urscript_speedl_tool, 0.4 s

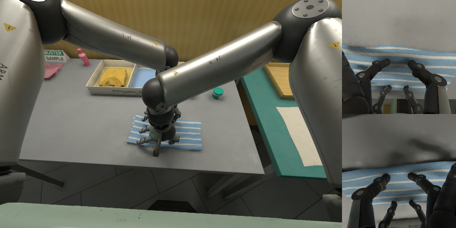R -29 539 277, 0 99 13, -99 -1 13, 35, tips 0 -27 145, 23 101 131, 0 26 147, -23 102 129. L -19 537 383, -1 99 -13, 99 -1 -12, 34, tips 0 27 145, 23 -103 129, 0 -25 146, -23 -102 129. Base. Head 3 52. Camera 559, 0 79 61, 100 0 0

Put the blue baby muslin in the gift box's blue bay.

speedl(in_tool([-0.001, 0.001, 0.009, 0.00, 0.00, 0.00]), a=5) # right
rq_move(184) # right
set_thumb([0.000, 0.000, 0.000]) # right
set_index([0.000, 0.000, 0.000]) # right
set_middle([0.000, 0.000, 0.000]) # right
set_ring([0.000, 0.000, 0.000]) # right
speedl(in_tool([-0.001, 0.000, 0.015, 0.00, 0.00, 0.00]), a=5) # left
rq_move(186) # left
set_thumb([0.000, 0.000, 0.000]) # left
set_index([0.000, 0.000, 0.000]) # left
set_middle([0.000, 0.000, 0.000]) # left
set_ring([0.000, 0.000, 0.000]) # left
set_base([0.000, 0.000, 0.000])
set_head([0.00, 0.00])
